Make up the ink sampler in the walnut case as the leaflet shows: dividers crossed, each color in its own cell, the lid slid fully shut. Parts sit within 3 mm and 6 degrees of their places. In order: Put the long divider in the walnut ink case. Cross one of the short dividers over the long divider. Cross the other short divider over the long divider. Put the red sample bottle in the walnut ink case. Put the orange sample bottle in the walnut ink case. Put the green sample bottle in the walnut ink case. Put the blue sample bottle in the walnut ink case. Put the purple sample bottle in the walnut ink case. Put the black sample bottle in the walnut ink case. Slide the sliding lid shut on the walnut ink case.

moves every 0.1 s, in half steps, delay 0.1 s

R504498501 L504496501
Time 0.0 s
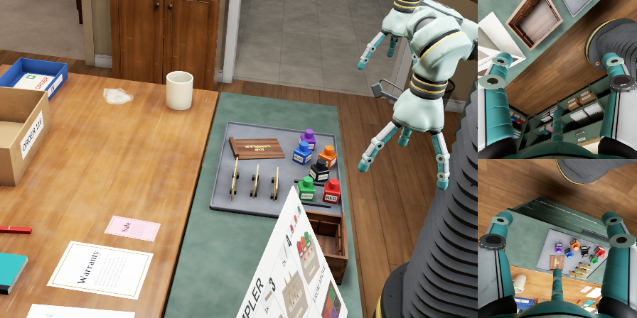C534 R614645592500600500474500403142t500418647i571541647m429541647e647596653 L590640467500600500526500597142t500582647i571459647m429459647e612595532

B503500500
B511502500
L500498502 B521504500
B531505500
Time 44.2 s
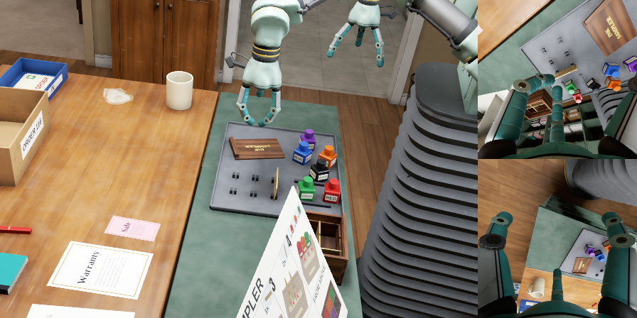C534 R600653627500600500474500403142t500418647i571541647m429541647e632604689 L525660532499600493509507599077t500612626i512494646m488493647e589574555

hold
L497498493500502502500
L485502483496504507500
L464506464491506513500
L444510444484510519500
L419510425475514526500
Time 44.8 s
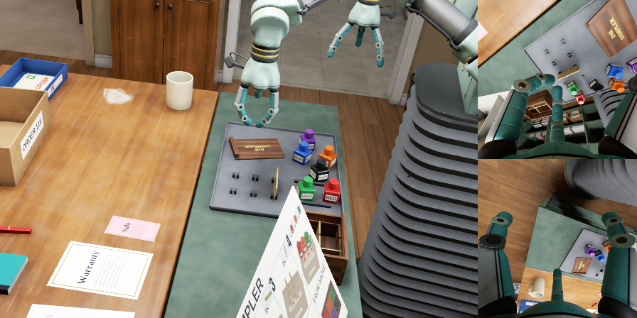C534 R600653627500600500474500403142t500418647i571541647m429541647e632604689 L523661530497600491510509599077t500612626i512494646m488493647e588575554

L400508407465522532500e464570497
L384502394456528538500e461586501
L371492387445536540500e461600501
L363480388435544542500e462610499
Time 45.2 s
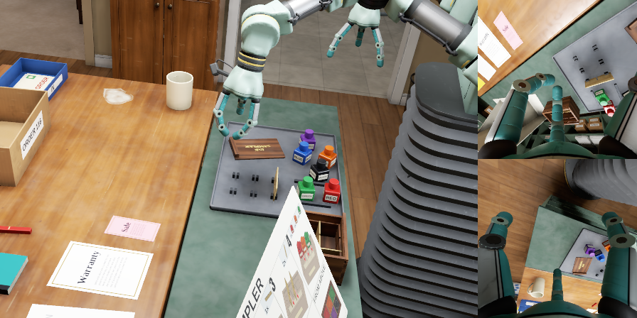C534 R600653627500600500474500403142t500418647i571541647m429541647e632604689 L508662517481595477517526595077t500612626i512494646m488493647e583583553

L359468399425554540500e462616495
L359458419417562537500e469622494
L361452450410568533500e476630495
L368452486405570528500e481636494
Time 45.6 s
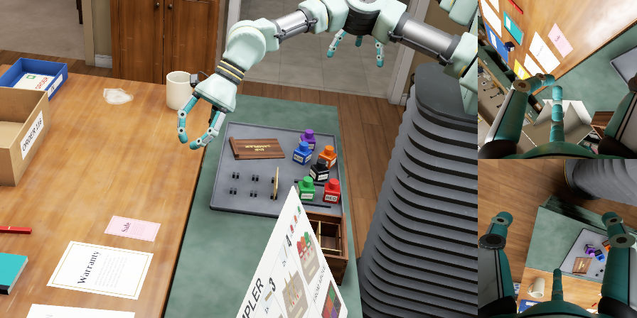C534 R600653627500600500474500403142t500418647i571541647m429541647e632604689 L486658500454576454530562573077t500612626i512494646m488493647e578599553

L377458525403574526500e487636491
L392470560404574520500e498630491
L409486590407574516500e504624491
L427502610414570514500e509620487
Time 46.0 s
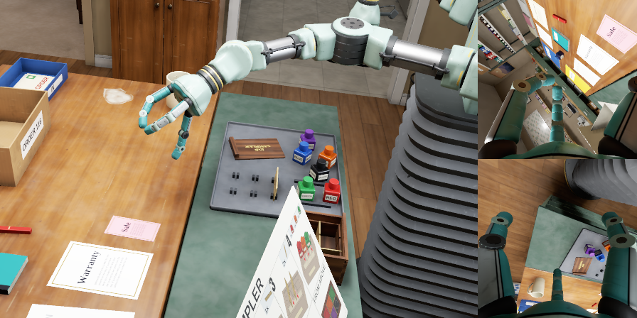C534 R600653627500600500474500403142t500418647i571541647m429541647e632604689 L465651499427543447538590521077t500612626i512494646m488493647e575618552

L448518620422564511500e511608488
L464528619433558509500
L481534608444550507500
L491530590456540506500
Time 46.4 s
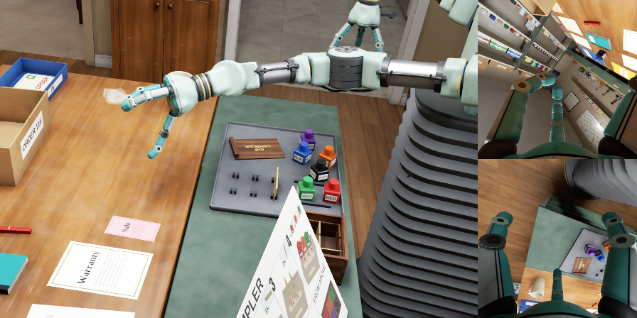C534 R600653627500600500474500403142t500418647i571541647m429541647e632604689 L454652517409518463531590468077t500612626i512494646m488493647e577634551

L500524563471528504500
L503512537483516503500
hold
hold
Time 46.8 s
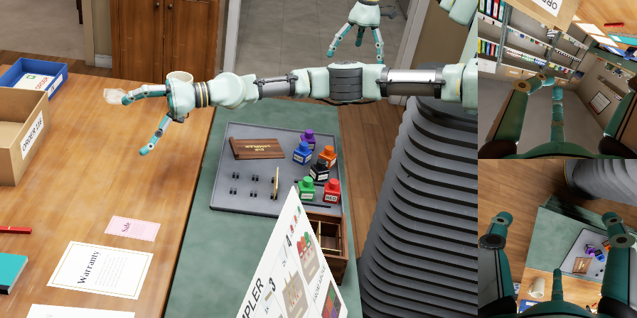C534 R600653627500600500474500403142t500418647i571541647m429541647e632604689 L451656530403510477521582446077t500612626i512494646m488493647e579641551

hold
hold
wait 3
L505490493498502502500
L503480484495502505500
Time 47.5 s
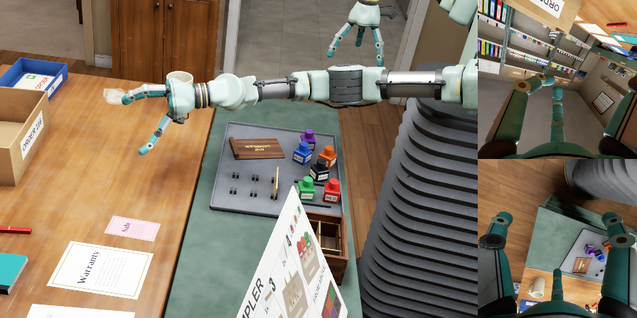C534 R600653627500600500474500403142t500418647i571541647m429541647e632604689 L451656531403509478520581445077t500612626i512494646m488493647e579642550

L499466475488504510500
L493450464478508516500
L490436455469510521500
L489424453460514525500e483522444
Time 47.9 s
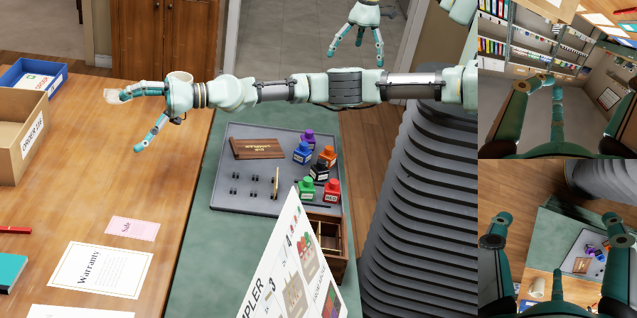C534 R600653627500600500474500403142t500418647i571541647m429541647e632604689 L450652528402503480514578439077t500612626i512494646m488493647e578643548

L492416456451518529500e482524435
L497412463443524532500e484526427
L503414472435528532500e486532418
L511428488429532529500e487534412
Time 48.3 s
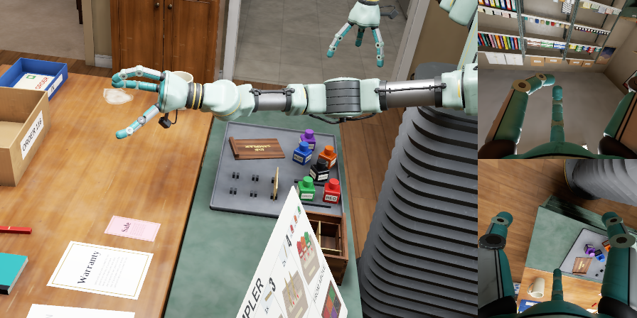C534 R600653627500600500474500403142t500418647i571541647m429541647e632604689 L447639522402484491497560420077t500612626i512494646m488493647e575646540

L518446503426536526500e490534406
L525470519422540523500e493530401
L533498531419544519500e497526402
L541526539420546513500e501526402
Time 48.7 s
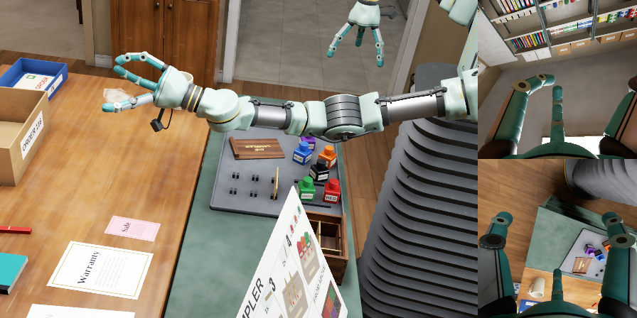C534 R600653627500600500474500403142t500418647i571541647m429541647e632604689 L449631523406473519475523406077t500612626i512494646m488493647e574652526

L549552542423546507500e504526405
L553576539426546502500
L557590534431546499500
L559600524438542494500
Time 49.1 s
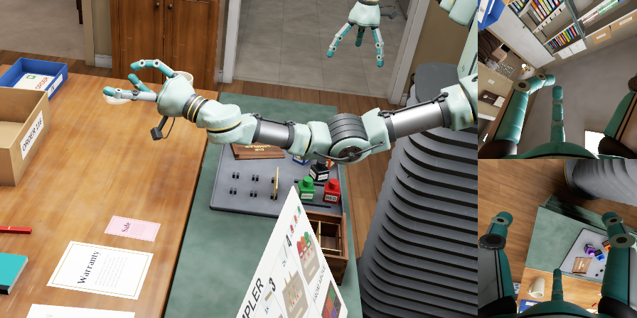C534 R600653627500600500474500403142t500418647i571541647m429541647e632604689 L455639531415484550453483414077t500612626i512494646m488493647e575657512

L558602515447538492500
L555594509455534491500
L548580503463528491500
L541560500473522491500
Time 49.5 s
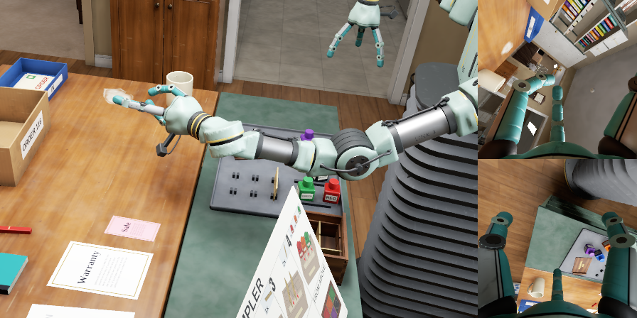C534 R600653627500600500474500403142t500418647i571541647m429541647e632604689 L464655534426504568436463433077t500612626i512494646m488493647e577660502

L529540499483514495500
L518520500491508496500
hold
hold
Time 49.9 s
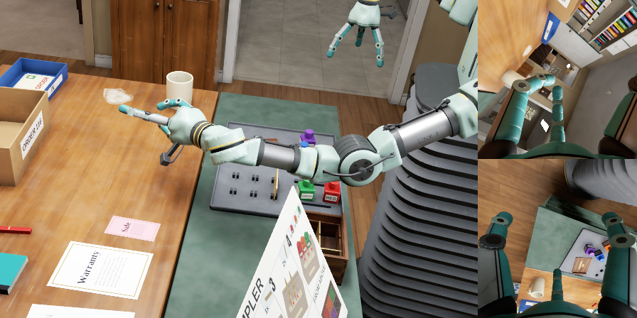C534 R600653627500600500474500403142t500418647i571541647m429541647e632604689 L468663534432513572430459442077t500612626i512494646m488493647e578661497

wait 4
L504494501
L506492503
hold
hold
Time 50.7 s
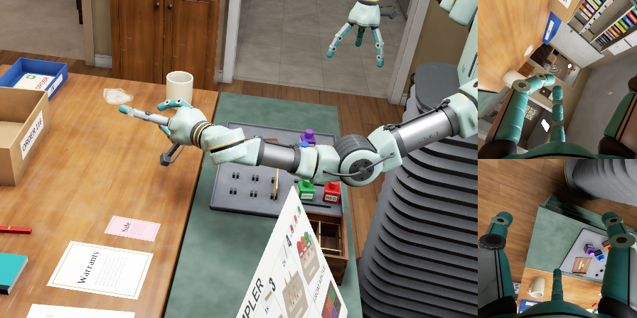C534 R600653627500600500474500403142t500418647i571541647m429541647e632604689 L468663534432514572430459442077t500612626i512494646m488493647e578661497

hold
hold
Le497492495
L506490503498502502500
L510480510491506506500
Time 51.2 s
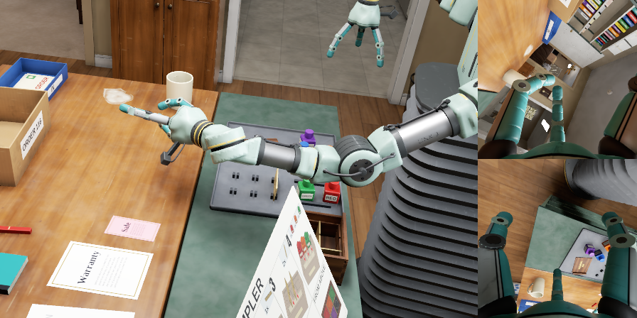C534 R600653627500600500474500403142t500418647i571541647m429541647e632604689 L468662535432514572430459442077t500612626i512494646m488493647e578661497

L515464519483512513500
L522448531474520517500
L533436541467526524500
L543428551458534528500
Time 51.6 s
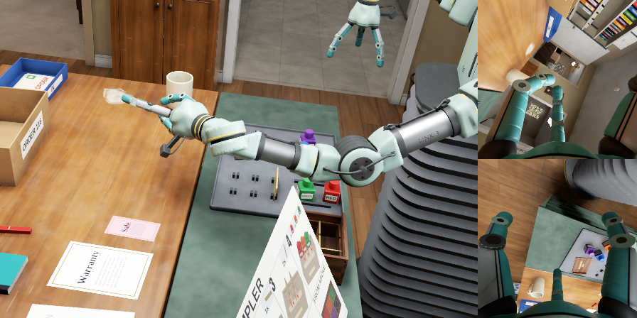C534 R600653627500600500474500403142t500418647i571541647m429541647e632604689 L469659537435516575429452449077t500612626i512494646m488493647e578659495

L556428560449540533500
L567428564440546535500
L581440565432552536500
L592454559426554536500
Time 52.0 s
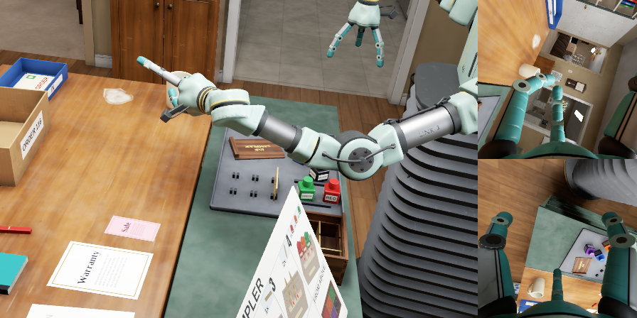C534 R600653627500600500474500403142t500418647i571541647m429541647e632604689 L477648546447526581431431477077t500612626i512494646m488493647e576653492

L602474551422558534500
L609494538419560531500
L614512522415560526500
L616530502414560524500
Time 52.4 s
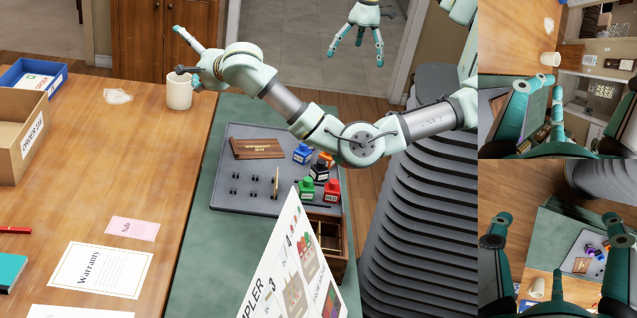C534 R600653627500600500474500403142t500418647i571541647m429541647e632604689 L492644555464551578447420527077t500612626i512494646m488493647e573644486

L617544484413560518500
L615556463416556512500
L612560447418554504500
L608562429423548499500
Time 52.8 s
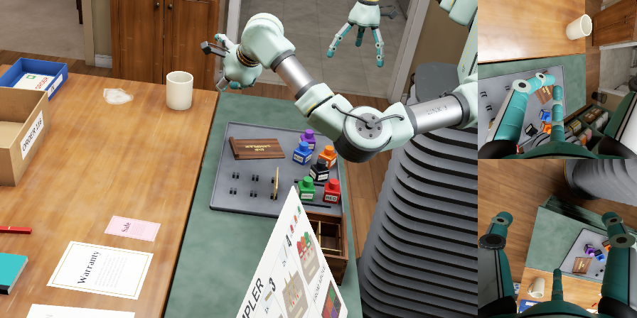C534 R600653627500600500474500403142t500418647i571541647m429541647e632604689 L510651554478579557471439574077t500612626i512494646m488493647e573633480

L603560420428544494500
L596556415434538491500
L588550415441534488500
L579542418447528488500
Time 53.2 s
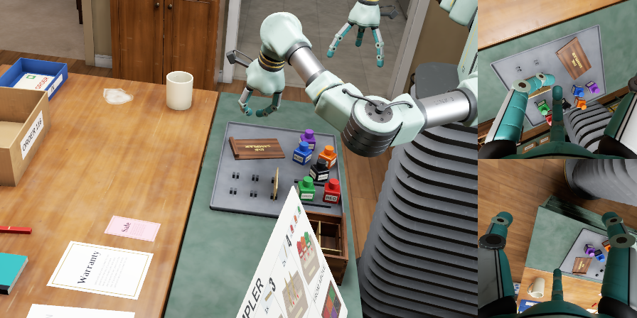C534 R600653627500600500474500403142t500418647i571541647m429541647e632604689 L526661542489596525492474596077t500612626i512494646m488493647e574625473

L570534426456524487500
L559526436465518489500e507482483
L546518450473514491500e504488491
L533512466481510492500e503498494
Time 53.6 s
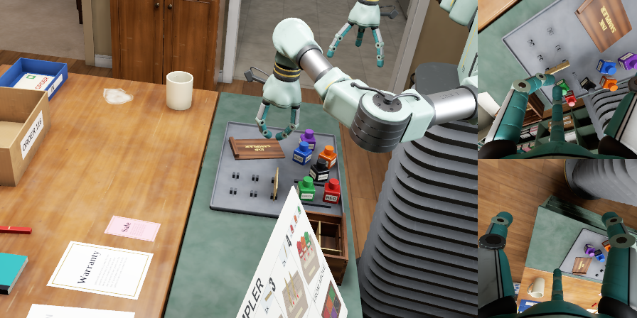C534 R600653627500600500474500403142t500418647i571541647m429541647e632604689 L537668529496600501505499600077t500612626i512494646m488493647e576620469

Le500498500
L510500492
L505500497498500500500
hold
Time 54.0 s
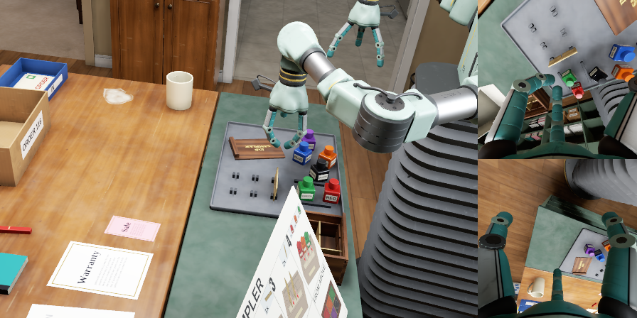C534 R600653627500600500474500403142t500418647i571541647m429541647e632604689 L541670525499600493510507599077t500612626i512494646m488493647e576619468

L502496498
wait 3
L502498500
hold
L500500500
hold
L502498500
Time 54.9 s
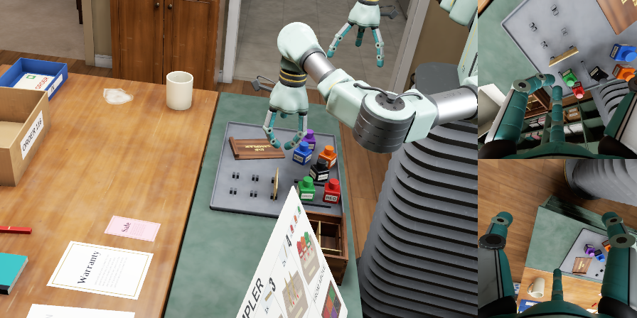C534 R600653627500600500474500403142t500418647i571541647m429541647e632604689 L541670524499600493509507599077t500612626i512494646m488493647e576619468

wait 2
L504518501
L502540500
L504568499
L502586498
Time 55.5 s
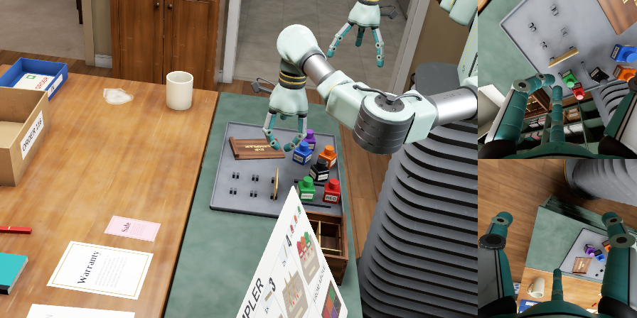C534 R600653627500600500474500403142t500418647i571541647m429541647e632604689 L541672524499600493510507599077t500612626i512494646m488493647e576621468

L504586499
L504576499
L504550501
hold
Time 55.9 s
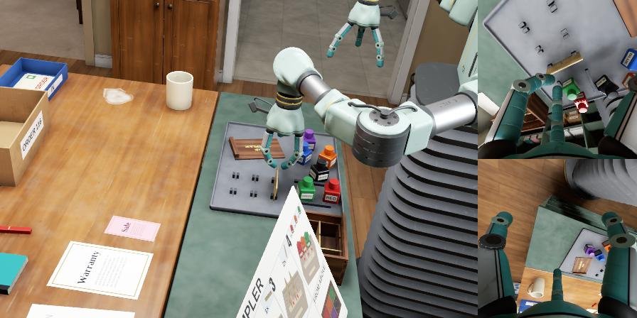C534 R600653627500600500474500403142t500418647i571541647m429541647e632604689 L541685524500600493509507599077t500612626i512494646m488493647e577628468

hold
hold
hold
L502498500
hold
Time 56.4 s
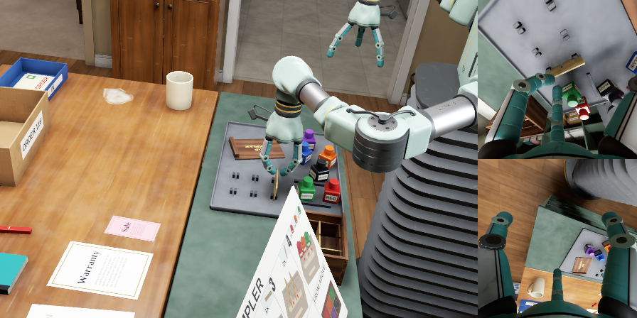C534 R600653627500600500474500403142t500418647i571541647m429541647e632604689 L541689524499600493509507599077t500612626i512494646m488493647e578630468

hold
L502518500
L502538502
L502550500
L502546500
L502530500
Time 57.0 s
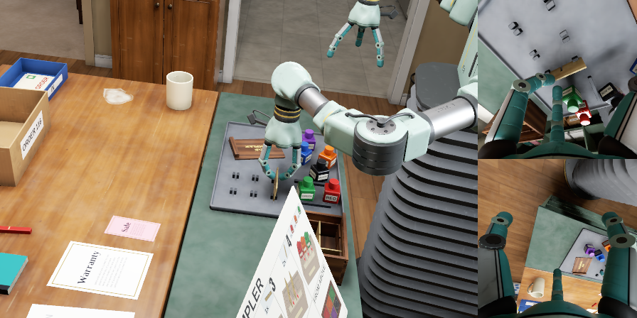C534 R600653627500600500474500403142t500418647i571541647m429541647e632604689 L541693525500600493509507599077t500612626i512494646m488493647e578633468

hold
hold
hold
hold
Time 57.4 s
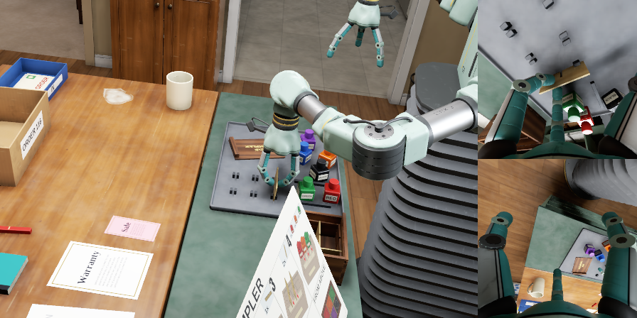C534 R600653627500600500474500403142t500418647i571541647m429541647e632604689 L541697525499600493509507599077t500612626i512494646m488493647e578635468

Li490505496m508505497
Li486508492m514508492
hold
Li485507490m515506490
Li485504490m517503490
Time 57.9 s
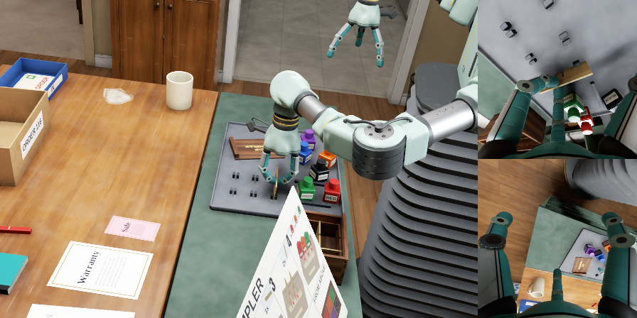C534 R600653627500600500474500403142t500418647i571541647m429541647e632604689 L541697525499600493509507599068t500612626i507499643m492499644e578635468

hold
hold
Lm516501491
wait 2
L502474500
L502450500
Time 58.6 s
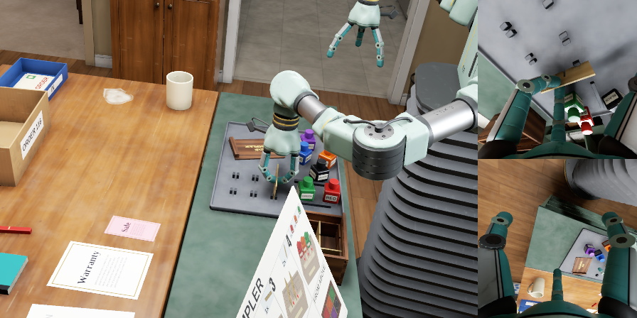C534 R600653627500600500474500403142t500418647i571541647m429541647e632604689 L541697525499600493509507599067t500612626i506501642m493500643e578635468

L502424500500494500500e491466502
L502410498500486500500
L505410497500472500500
L508416491500462502500
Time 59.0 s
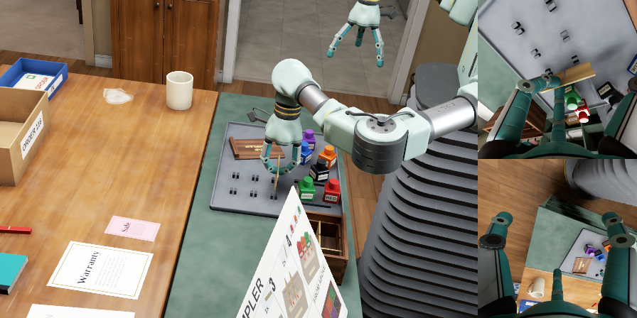C534 R600653627500600500474500403142t500418647i571541647m429541647e632604689 L541689525499600493507507600067t500612626i506501642m493500643e577631468

L514430480500454502500
L519444465500450502500
L526460450500450502500
L530474441502450502500
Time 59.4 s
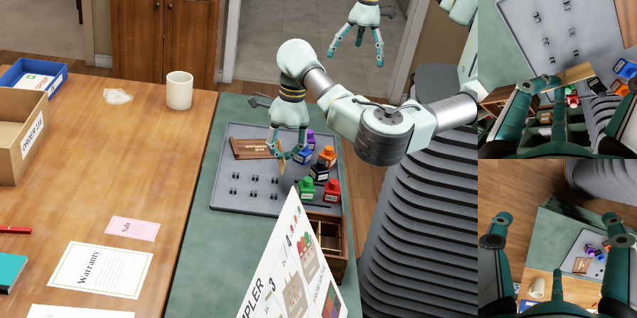C534 R600653627500600500474500403142t500418647i571541647m429541647e632604689 L542677522500600493485507599067t500612626i506501642m493500643e578625465

L533484437502450502500
L533492435502450502500
L533496435500450500500
L535498434500450500500
